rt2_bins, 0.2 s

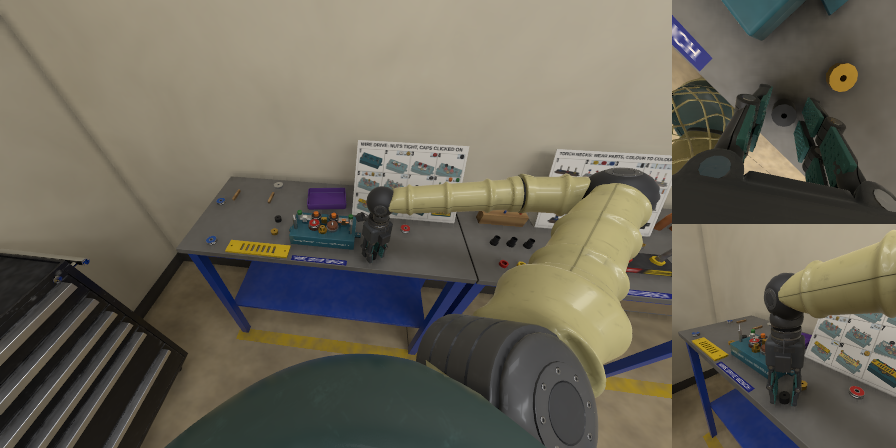R 475 -458 31, 0 0 -100, -11 -99 0, 39. Base. Head -35 45. Camera 117 -48 702, 58 -40 -71, -57 -82 0

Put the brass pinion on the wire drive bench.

0 128 128 130 128 128 128 167 128 128 128 128 128
